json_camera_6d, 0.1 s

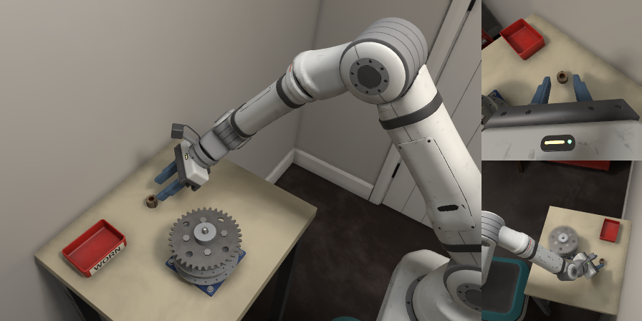R -182 62 949, -74 57 35, -22 -71 67, 41. Camera 792, 4 -69 -72
{"arm": {"position": [-0.182, 0.062, 0.949], "rotation": [-0.631, -0.423, -0.651, -0.221, -0.706, 0.673], "gripper": 0.041}}

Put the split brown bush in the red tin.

{"arm": {"position": [-0.182, 0.062, 0.948], "rotation": [-0.631, -0.423, -0.651, -0.219, -0.708, 0.672], "gripper": 0.041}}
